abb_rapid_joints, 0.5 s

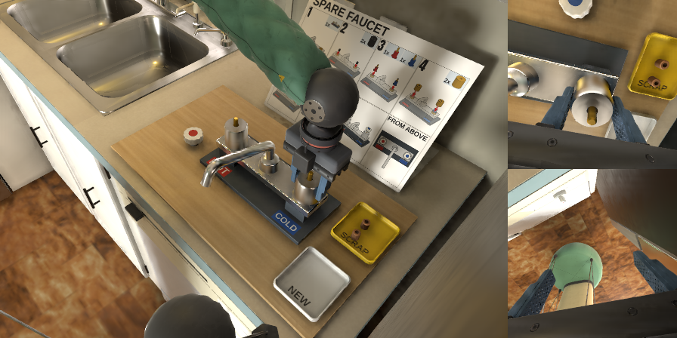R joints -7 27 -11 132 28 -115 29, 468 -276 981, 0 0 -100, 0 -100 0, 110. L joints 85 14 -112 84 -93 66 -96, 793 -80 1015, 0 0 -100, 23 -97 0, 51. Torso joints 944. Base. Camera 451 -398 1575, 37 54 -75, 85 -53 3
T_ROB_R: MoveAbsJ [-7.4,27.4,-11.4,132.0,27.6,-115.1,28.9], vmax, fine, tool0;
T_ROB_R: g_MoveTo 110.0;
T_ROB_L: MoveAbsJ [84.9,14.1,-112.1,83.5,-93.0,66.3,-95.7], vmax, fine, tool0;
T_ROB_L: g_MoveTo 51.3;
Set_torso [943.7];
Set_base [0.0,0.0,0.0];

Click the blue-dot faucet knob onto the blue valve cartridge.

T_ROB_L: MoveAbsJ [85.2,14.1,-112.0,83.9,-93.0,66.4,-95.5], vmax, fine, tool0;
T_ROB_L: g_MoveTo 70.2;
